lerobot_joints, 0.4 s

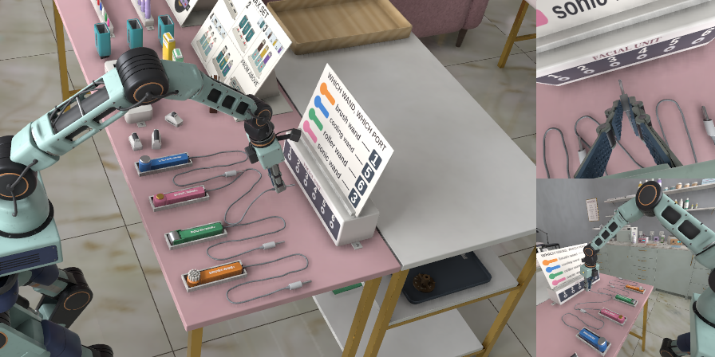R joints 13 46 19 87 -26 32 19, 687 -5 66, 34 -1 -94, -1 -100 1, 14. Torso joints 302. Base. Camera -46 -1257 1465, 35 63 -69, 91 -39 11
{"j1.pos": 13.0, "j2.pos": 45.5, "j3.pos": 19.1, "j4.pos": 86.5, "j5.pos": -26.1, "j6.pos": 32.1, "j7.pos": 19.0, "grip.pos": 10, "t1.pos": 301.8, "forward.pos": 0.0, "left.pos": 0.0, "turn_left.pos": 0.0}

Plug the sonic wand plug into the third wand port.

{"j1.pos": 12.5, "j2.pos": 48.6, "j3.pos": 19.2, "j4.pos": 81.5, "j5.pos": -26.1, "j6.pos": 33.4, "j7.pos": 17.6, "grip.pos": 0, "t1.pos": 301.8, "forward.pos": -0.1, "left.pos": 0.0, "turn_left.pos": 0.0}
